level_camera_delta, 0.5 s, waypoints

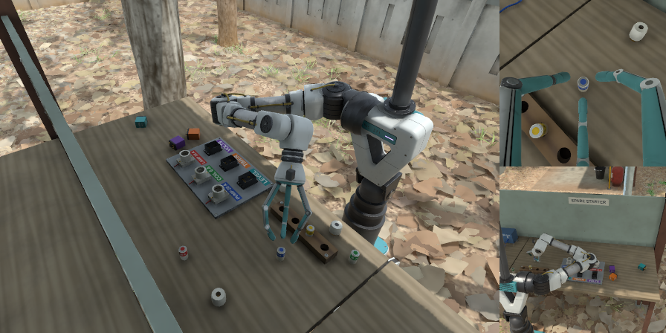R 96 692 510, -11 75 -65, -79 33 51, 46, tips 0 -29 200, 26 15 199, -25 15 199. Base. Camera 775, 0 65 76, 100 -1 0

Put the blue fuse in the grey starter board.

R498542486500500500501t500499500i500500500m500500500 B500500500
